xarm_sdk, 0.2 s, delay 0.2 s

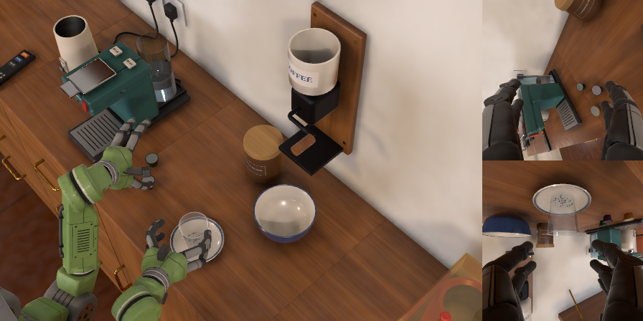R 516 183 133, 78 48 -40, -53 85 -1, 91, tips 18 -54 147, 18 53 147, -18 54 147, -18 -54 147. L 563 389 195, 73 36 -58, -42 -42 -80, 126, tips 18 74 147, 18 -74 147, -18 -74 147, -18 74 147. Camera 156 -525 1451, 36 47 -80, 75 -66 -5
right.set_servo_cartesian([515.9, 182.6, 133.2, -179.2, 66.5, -147.3])
right.set_gripper_position(614)
right.move_thumb(18.1, -53.7, 146.7)
right.move_index(18.4, 53.5, 146.5)
right.move_middle(-18.4, 54.2, 146.8)
right.move_ring(-18.4, -53.5, 146.6)
left.set_servo_cartesian([562.5, 388.5, 195.4, -125.6, -9.0, -57.3])
left.set_gripper_position(850)
left.move_thumb(18.4, 74.0, 146.6)
left.move_index(18.4, -74.1, 146.5)
left.move_middle(-18.4, -74.1, 146.5)
left.move_ring(-18.4, 74.1, 146.5)

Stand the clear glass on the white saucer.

right.set_servo_cartesian([501.8, 173.9, 177.8, -179.0, 66.3, -147.2])
right.set_gripper_position(618)
right.move_thumb(18.1, -53.8, 146.7)
right.move_index(18.4, 53.8, 146.5)
right.move_middle(-18.4, 54.3, 146.9)
right.move_ring(-18.4, -54.4, 146.5)
left.set_servo_cartesian([562.8, 388.5, 195.3, -125.6, -8.9, -57.3])
